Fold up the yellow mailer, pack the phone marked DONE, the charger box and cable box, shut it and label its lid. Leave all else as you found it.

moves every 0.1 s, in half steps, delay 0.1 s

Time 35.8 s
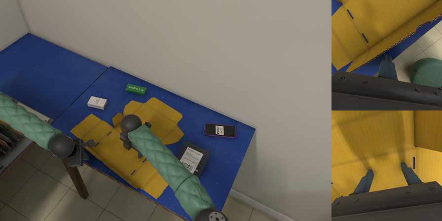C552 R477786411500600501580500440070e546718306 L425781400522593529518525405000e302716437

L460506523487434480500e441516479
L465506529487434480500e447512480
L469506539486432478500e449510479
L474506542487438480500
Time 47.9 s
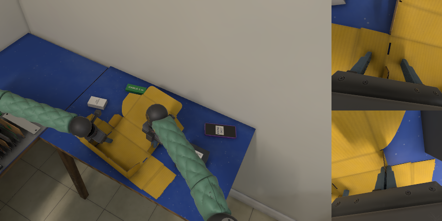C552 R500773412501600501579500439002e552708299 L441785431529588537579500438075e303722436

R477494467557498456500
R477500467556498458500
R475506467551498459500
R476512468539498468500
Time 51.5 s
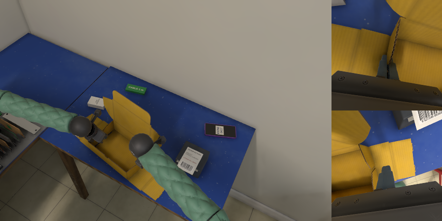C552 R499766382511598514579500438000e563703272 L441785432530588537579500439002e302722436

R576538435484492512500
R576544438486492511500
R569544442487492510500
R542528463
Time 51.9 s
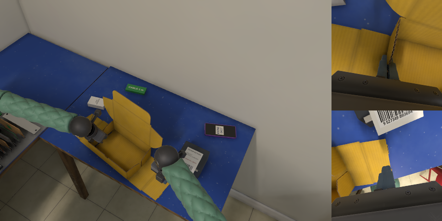C552 R515774368501600503582501442000e566704254 L441785432530588538579500439002e302722436

R515508486
R500498500499500498500
hold
R497502500e498500514
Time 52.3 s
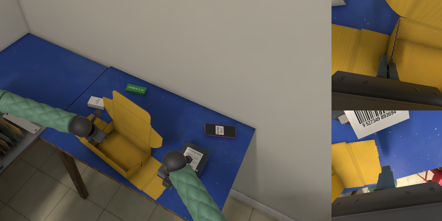C552 R519777365500600500582500443000e566705249 L441785432529588538579500439002e302722436

R497530500e496510515
R498556501e495524516
R497552502
R495530504
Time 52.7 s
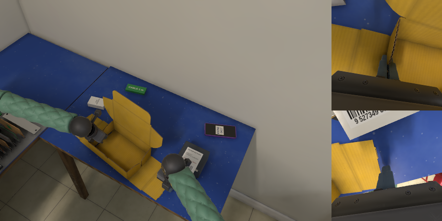C552 R519785365500600500582500443000e566706250 L441785432529588538579500439002e303722436

R488510507500498500500
R483500511502498499500
R484498509511500492500
R492494506521500484500
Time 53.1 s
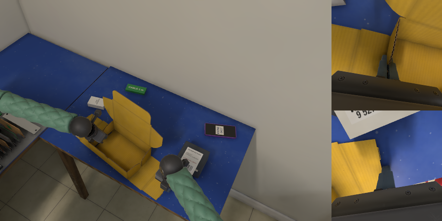C552 R517787367501600501583500444000e565708252 L441785432529588538579500439002e303722436

R492490503525500481500
R492488503527502479500
R489486506527506482500
R488484504526508488500
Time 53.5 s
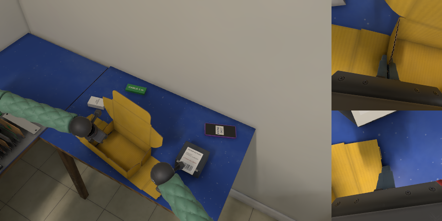C552 R517786367516597518582497442000e565709248 L441785432529588538579500439002e302722436

R488482504518510494500
R489480506510512500500
R489476506
R488474507
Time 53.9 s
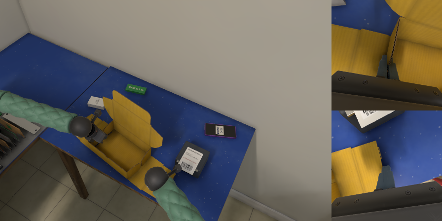C552 R516783367522594526576500436000e565710245 L441785432529588538579500439002e302722436

R486472508
R484472509
R482474513
R481476515501498504500
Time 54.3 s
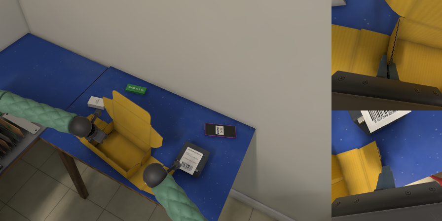C552 R515777369522594526576500436000e566708246 L441785432529588538579500439002e302722436

R478478517499492516500e501488514
R475484519498488527500e502492503
R471490522498488534500
R471496522501492537500
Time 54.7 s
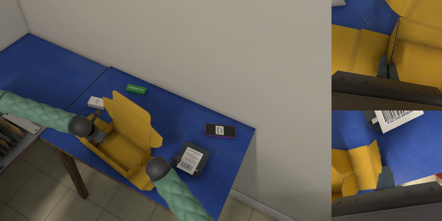C552 R510773372508596526579510440000e566706248 L441785432529588538579500439002e303722436

R471502522502494539500
R473510518501496537500
R476522515501498537500
R481528512499498536500 L498518497
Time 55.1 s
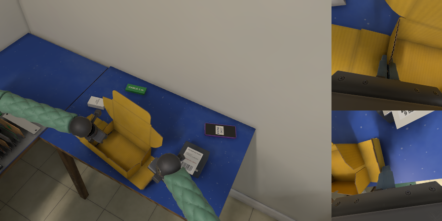C552 R505775376480595526576531443000e565709247 L441785432529588538579500439002e302722436

R487530510500500523500
R490524507499500506500
R491508504495500494500
R491484504490500487500
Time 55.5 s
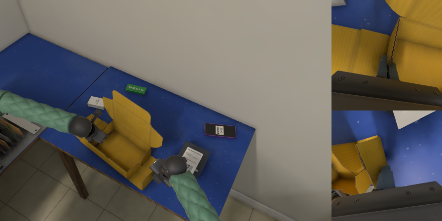C552 R503781378468592524572540443000e564714247 L441785432529588538579500439002e302722435

R486468508487500480500
R483460510485500474500
R480458513484500469500e496466581
R478454517486500468500e492462589
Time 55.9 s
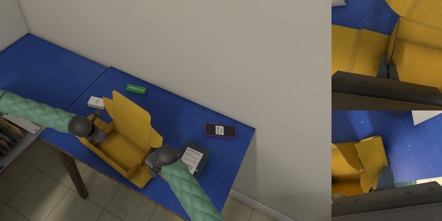C552 R501775380483597515577523440000e564710256 L441785432529588538579500439002e302722435

R470452523487502470500e487466595
R465456527488502474500e483470596
R460464530492502483500
R455474534
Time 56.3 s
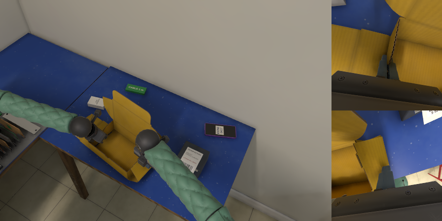C552 R494766385502600506579502438000e562702274 L441785432529588538579500439002e303722436

R454486535
R457494533
R471498522
hold
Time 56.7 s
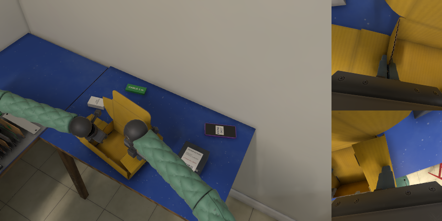C552 R485764392504600505578500438000e558701287 L441785432529588538579500439002e303722436

hold
hold
R502500496500500500540
R511502492500498500540
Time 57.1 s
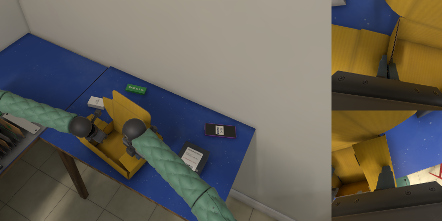C552 R485764392504600505578500438000e558701288 L441785432529588538579500439002e303722436

R520508487500498500540
R516516491502500499540
R503524498502500499538
R492528503
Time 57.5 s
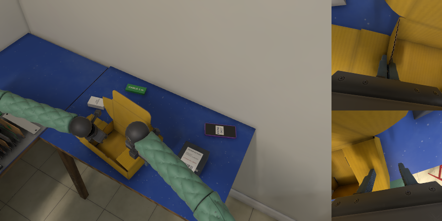C552 R488766390504600506579501438069e559702285 L441785432529588538579500439002e303722436

R487530510500500497483
R485530514508500491500
R485528516518500487472
R489524516524500482500
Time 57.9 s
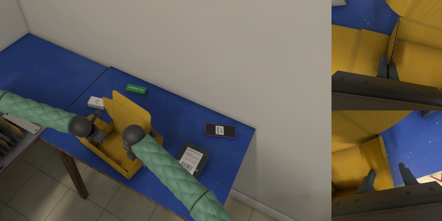C552 R485772393507599510579500439050e557705288 L441785432529588538579500439002e303722436

R497524512524500479485
R503522508526500478500
R510520503527500477490
R514520499530500477487
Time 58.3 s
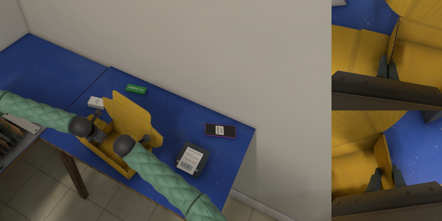C552 R485777395522594528579500438024e557708288 L441785432529588538579500439002e303722436

R514526499527500479490
R513528498518500487491
R510526497506500495493
R506524498
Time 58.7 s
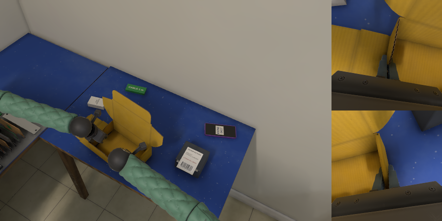C552 R487779395532584543579500439009e557711285 L441785432529588538579500439002e303722436

R506526498498502501497
R506530498
R506536498498502501497
R506538498
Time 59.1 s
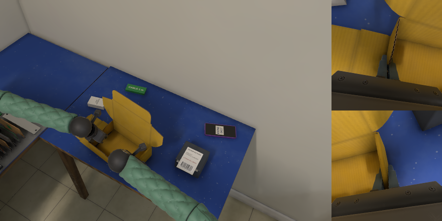C552 R487780395533584543580500439009e557711285 L441785432529588538580500439002e303722436

R506542498
R506542498
R505542496
hold
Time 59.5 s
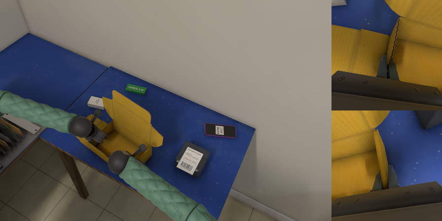C552 R487782395533584543580500439009e557713285 L441785432529588538580500439002e303723436

hold
R506538498
hold
hold
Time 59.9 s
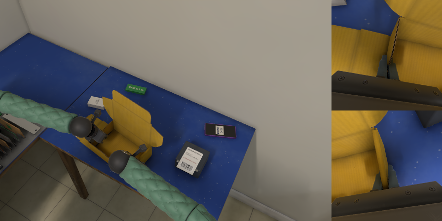C552 R487783395532585542579500439009e557713285 L441785432529588538580500439002e303723436

R506526498
R506518498
R506508498
R506500498
